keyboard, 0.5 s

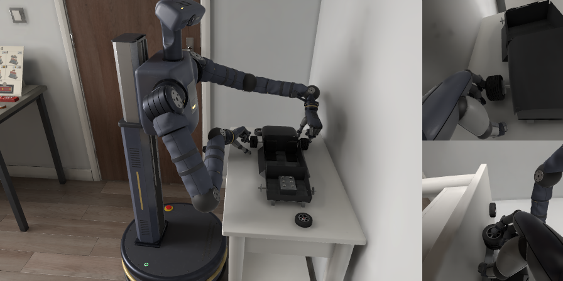R 166 731 1259, 75 65 9, 7 -22 97, 40, tips 14 8 124, 17 83 125, 6 44 74, -10 40 66, -22 39 59. L 424 724 1312, -32 94 -9, -27 1 96, 43, tips 15 -9 124, 12 -89 125, 6 -43 74, -10 -40 66, -21 -39 59. Base. Camera 758, 0 49 87, 100 0 0

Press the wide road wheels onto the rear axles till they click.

R> d7 f1 s1 z2 index -1 2 0 L> a8 f2 w1 x14 index 2 6 1
